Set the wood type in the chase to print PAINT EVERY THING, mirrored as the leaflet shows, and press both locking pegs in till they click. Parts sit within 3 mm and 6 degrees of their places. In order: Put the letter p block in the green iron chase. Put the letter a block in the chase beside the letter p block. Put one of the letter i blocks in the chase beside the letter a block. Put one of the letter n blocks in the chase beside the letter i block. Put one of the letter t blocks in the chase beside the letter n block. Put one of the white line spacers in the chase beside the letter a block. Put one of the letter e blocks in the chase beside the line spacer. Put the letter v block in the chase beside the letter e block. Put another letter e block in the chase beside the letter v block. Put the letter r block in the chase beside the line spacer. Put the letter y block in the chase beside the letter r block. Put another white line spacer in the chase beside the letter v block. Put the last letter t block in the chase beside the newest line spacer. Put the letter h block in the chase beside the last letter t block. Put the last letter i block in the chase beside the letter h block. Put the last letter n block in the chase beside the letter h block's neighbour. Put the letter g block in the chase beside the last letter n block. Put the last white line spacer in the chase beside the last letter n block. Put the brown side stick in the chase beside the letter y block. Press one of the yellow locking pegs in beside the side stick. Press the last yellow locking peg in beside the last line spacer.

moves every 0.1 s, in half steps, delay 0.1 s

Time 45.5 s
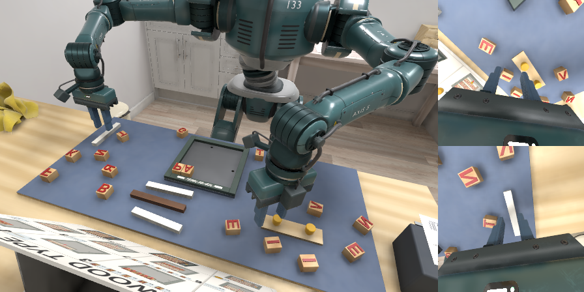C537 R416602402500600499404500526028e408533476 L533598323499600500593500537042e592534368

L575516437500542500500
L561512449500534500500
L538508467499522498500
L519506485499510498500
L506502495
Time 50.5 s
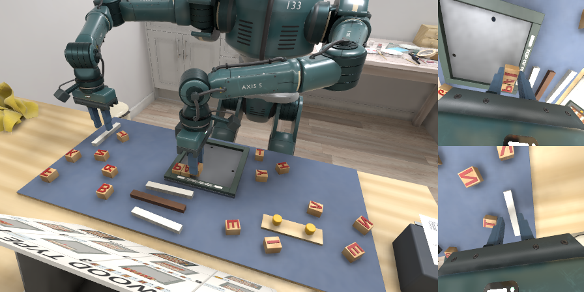C537 R416602402500600499404500526028e408533476 L490602363500600500473500404029e564536375

L499520498
L498510497
L496504498
L497500500498500501510
L500500500498500501508
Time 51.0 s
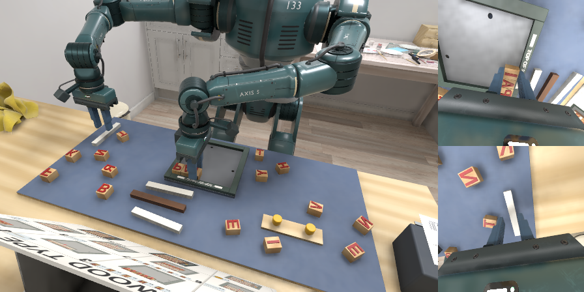C537 R416602402500600499404500526028e408533476 L490606363500600500473500404029e563539376

L502500499500500500500
hold
L500498500
L500488500
L502478499
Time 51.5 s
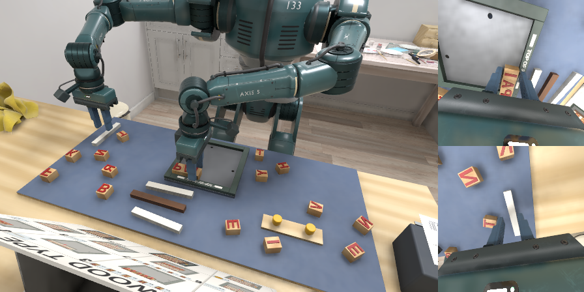C537 R416602402500600499404500526028e408533476 L490605363500600500473500404037e563539376

L509476498500498500500
L522480493500494500500
L552482485500486500500e554482478
L581484474500478500505e582480471
L603486466500472500500e603484472
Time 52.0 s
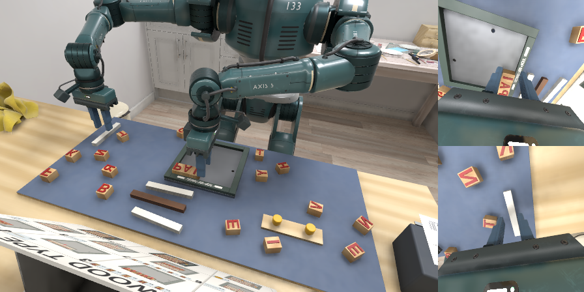C537 R416602402500600499404500526028e408534476 L498600360500600499480499402037e570535373

L612488464502470499500e606490479
L615490465502470499500e611490488
L615492465502470499500e607492497
L615496462502468499500e602490503
L615498462500468500500
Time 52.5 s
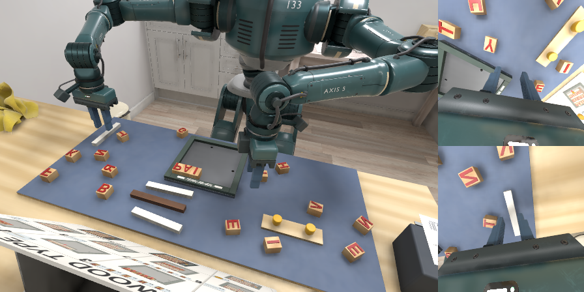C537 R416602402500600499404500526028e408533476 L525597352500600500505500400042e598532368

L617500463500470500500
L615500465500470500500
L617506463502470499500
L614508463502470499500e575500530
L614512463500470497500e569494532
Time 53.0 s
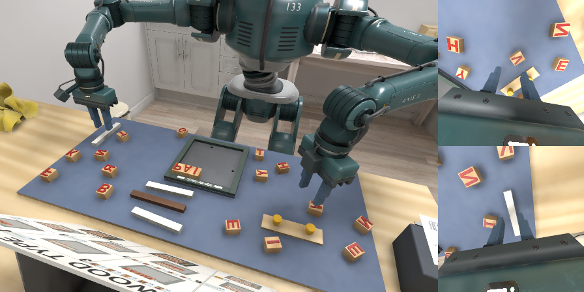C537 R416602402500600499404500526028e408534477 L559598340499600500536500407042e624532373

L611514466499470498500
L596514470500474500500
L577512475500478500500
L550508483500486500500
L527504492500494500500
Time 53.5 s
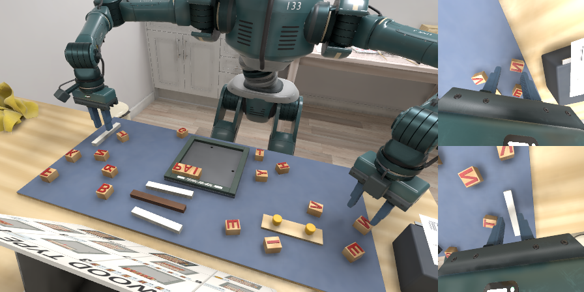C537 R416602402500600499404500526028e408533476 L583601333500600500556500417042e639532381

hold
hold
hold
hold
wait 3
L499514498
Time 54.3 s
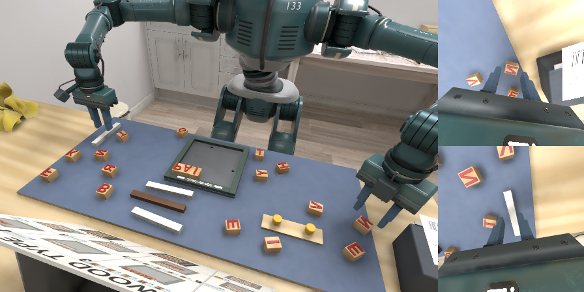C537 R416602402500600499404500526028e408533476 L587601332500600500559500419042e641533382

L499528496
L500532497
L500528500499500498483
L500516500
hold
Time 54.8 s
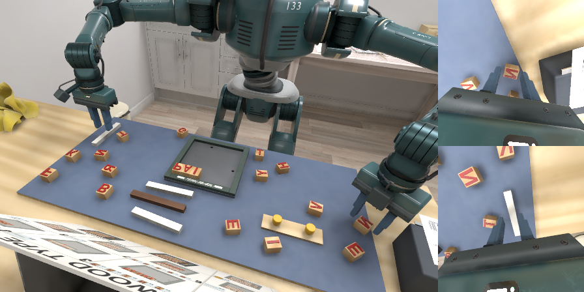C537 R416602402500600499404500526028e408533476 L586607331500600500558500419042e640535382

hold
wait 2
L500498500500500500493
L500482500500500500504
L500464500
L491454502501502502500e498478497
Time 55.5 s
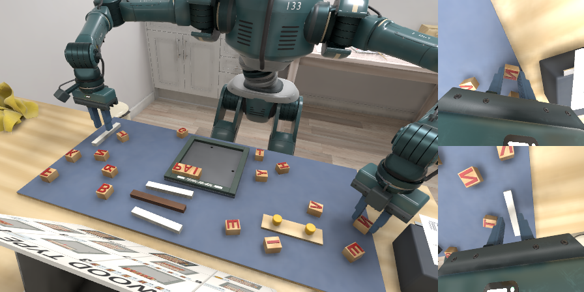C537 R416602402500600499404500526028e408533476 L586607331500600499558499419029e640535382

Re500500500 L475454507503506500500
L442466518500516500500
L413480528499526498500e462488474
L391484536500532500500
L382488541500534500500
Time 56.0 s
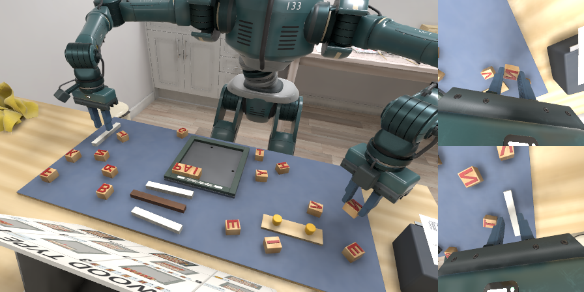C537 R416602402500600499404500526028e408534476 L575597335500600499549499413029e635531379

L377492542500534500500
L377494542500534500500e410500467
L377498542501536502500e402496470
L376500540501536502500
L376504540500534500500
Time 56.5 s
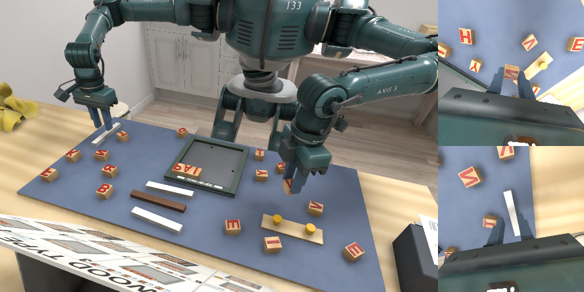C537 R416602402500600499404500526028e408533476 L546594345501600500522500402029e613530370

L377508542500534500500
L379512540498536501500e389506502
L383514539500534503500
L398514535500528503500
L417512528498524501500
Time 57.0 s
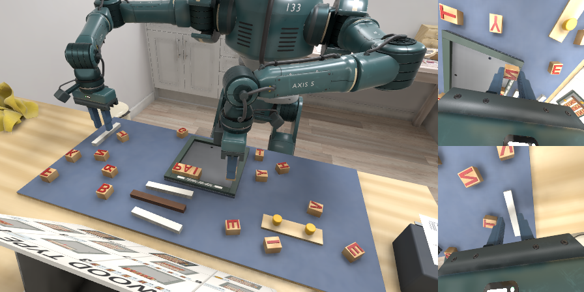C537 R416602402500600499404500526028e408534477 L509597357500600500486500401029e583532369

L448508515498516501500
L473504508500508500500
L491502502
hold
hold
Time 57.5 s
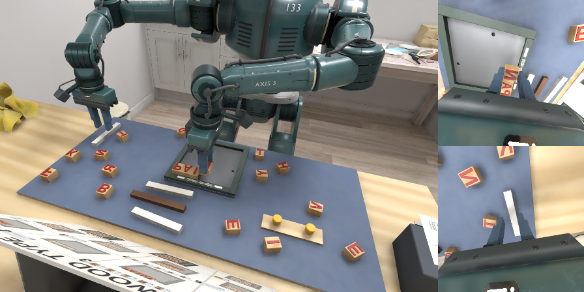C537 R416602402500600499404500526028e408534477 L497599362500600500473500404029e570535372

hold
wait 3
L500512500
L500524500500502500500
L498530501
L499528498
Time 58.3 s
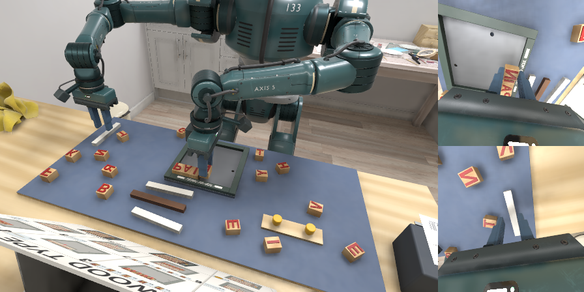C537 R416602402500600499404500526028e408534477 L497601362500600500473500404029e570536373

L498520497
L496510498
hold
L498502501500500500510
L500502500500500500508
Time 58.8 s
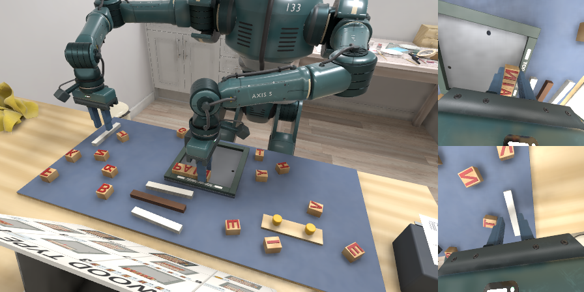C537 R416602402500600499404500526028e408534477 L496606361500600500472500404029e569539373

hold
hold
L500496500
L500488500
L500478500
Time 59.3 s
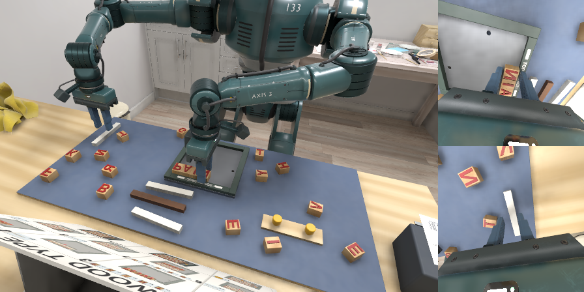C537 R416602402500600499404500526028e408534477 L496605361500600500472500404037e569539373

L507476505
L518478513500498500500
L544480529500496500500
L567482546500496500505e573478480
L584486558500494500500
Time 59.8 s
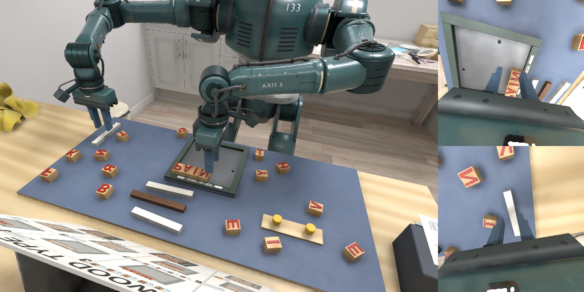C537 R416602402500600499404500526028e408534477 L502600366500600499474499403038e575536371

L592492565502494499500
L596502566502494499500
L594508566502494499500
L582514558502494499500
L566516547502494499500
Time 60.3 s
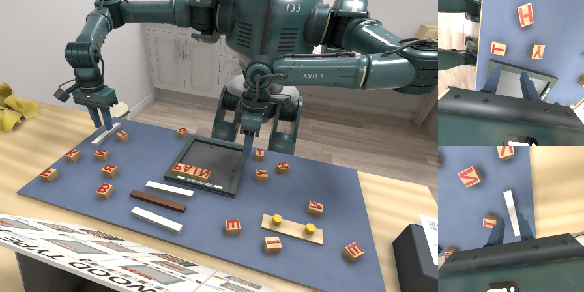C537 R416602402500600499404500526028e408535477 L527599383500600499479499402042e598533368

L542512530
L522508515
hold
hold
hold
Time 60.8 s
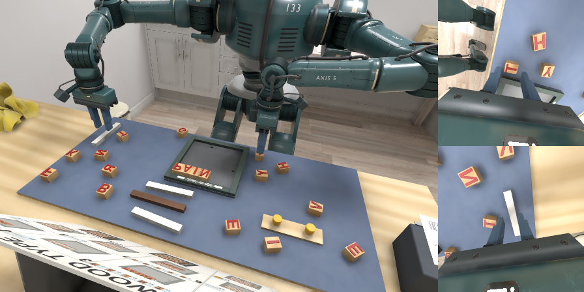C537 R416602402500600499404500526028e408535477 L535601388500600500481500402042e607534369

hold
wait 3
L503514500e500498500
L503528500
L502530499
L502526499500500500483
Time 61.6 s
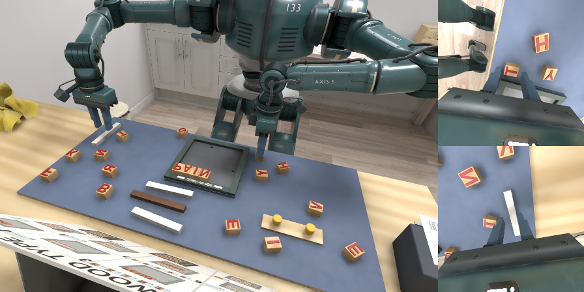C537 R416602402500600499404500526028e408534477 L535604388500600500481500402042e606535369

L502516499
hold
L500500500
hold
hold
L500496500500500500493
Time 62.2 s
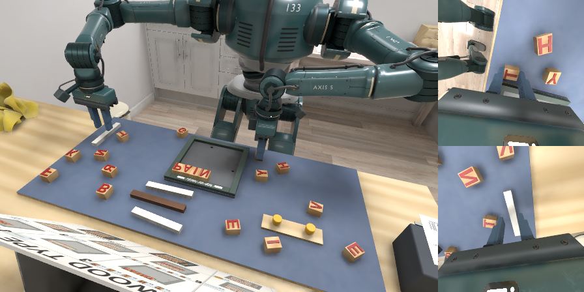C537 R416602402500600499403500526028e408534477 L535608388500600500481500402030e606537369

L500482500500500500504
L499464498500498500500
L498456497500492500500
L493456495500480500500
L482470487500454500500
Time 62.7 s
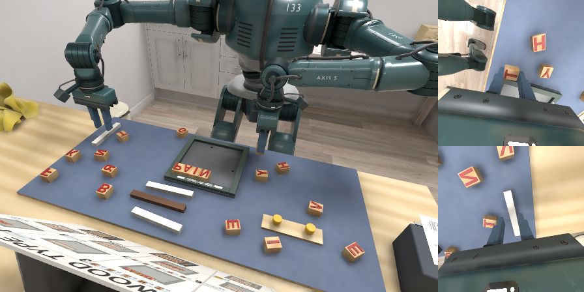C537 R416602402500600499404500526028e408534477 L535600388500600500486500401029e607534369

L471484477500426500500
L466492471500408500500e472496497
L463492466498400501500
L461494467498396501500
L461496467501396502500
